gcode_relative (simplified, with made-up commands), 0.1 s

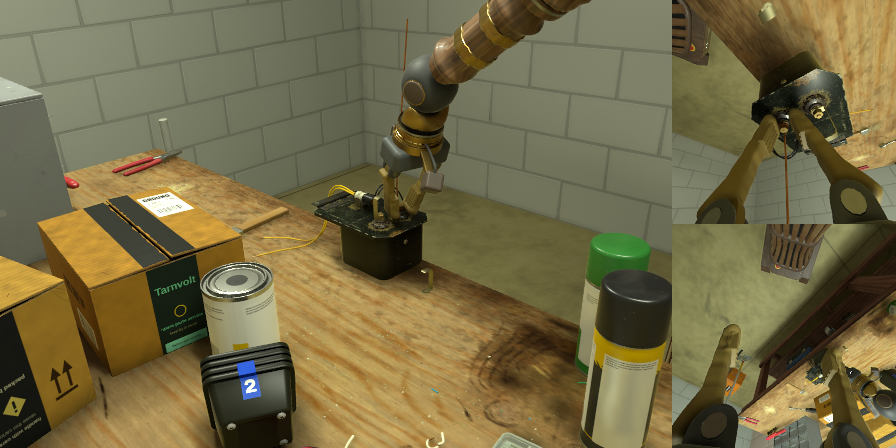R 363 22 379, 0 0 -100, 0 100 0, 100. L 563 302 100, 26 -25 -93, 69 73 0, 15. Camera 322 1119 468, 36 -83 -42, -93 -37 -6

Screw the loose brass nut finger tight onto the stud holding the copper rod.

T2 G91 G1 X-0.7 Y-1.6 Z-0.1 A-0.1 B0.2 C9.9 S24.2
